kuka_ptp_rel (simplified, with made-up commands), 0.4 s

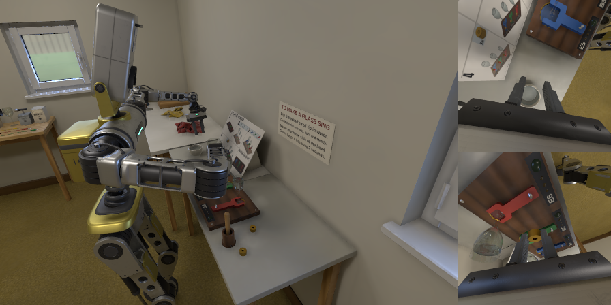R joints 84 20 -102 106 83 -55 0, 366 54 146, -1 39 -92, -100 6 4, 26. L joints 82 100 -93 87 -73 77 -82, 313 556 184, 10 -23 -97, -91 -41 0, 35. Torso joints 462. Base. Camera 324 -833 746, 10 88 -46, 99 -14 -5

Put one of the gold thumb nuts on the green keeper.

R: PTP_REL {A1 -5.07, A2 -14.76, A3 1.98, A4 -10.27, A5 1.53, A6 1.73, A7 -12.14}
R: GRIP(16.0)
L: PTP_REL {A1 0.00, A2 -0.03, A3 0.03, A4 0.04, A5 -0.04, A6 0.03, A7 0.08}
